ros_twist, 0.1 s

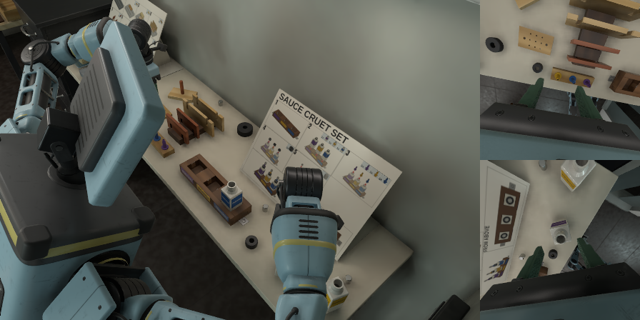R 456 -333 149, 0 1 -100, -80 -60 -1, 66. L 473 350 170, 0 -1 -100, 0 -100 1, 62. Base. Camera 82 -590 897, 44 52 -73, 77 -63 1

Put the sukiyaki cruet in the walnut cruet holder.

right_twist: {linear: {x: 0.000, y: 0.000, z: 0.000}, angular: {x: 0.00, y: 0.00, z: 0.00}}
right_gripper: {position: 0.066}
left_twist: {linear: {x: 0.002, y: 0.010, z: -0.003}, angular: {x: 0.00, y: 0.00, z: 0.00}}
left_gripper: {position: 0.062}
cmd_vel: {linear: {x: 0.000, y: 0.000}, angular: {z: 0.00}}
